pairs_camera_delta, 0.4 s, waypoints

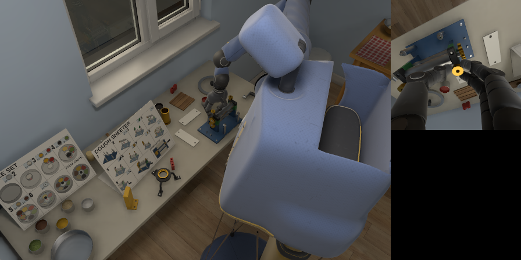R 103 -106 1868, -10 55 83, -93 26 -28, 16, tips 0 -20 177, 15 19 178, -15 19 179. Base. Camera 1523, 0 -64 -77

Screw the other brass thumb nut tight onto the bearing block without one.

position x=-2 y=+3 z=-1 rotation rx=-0.3 ry=+23.2 rz=+27.9 grip=-3 thumb thumb_x=+0 thumb_y=+1 thumb_z=-1 index index_x=+0 index_y=+0 index_z=+0 middle middle_x=+0 middle_y=-4 middle_z=-2 | base forward=+0 left=+0 turn_left=+0.0
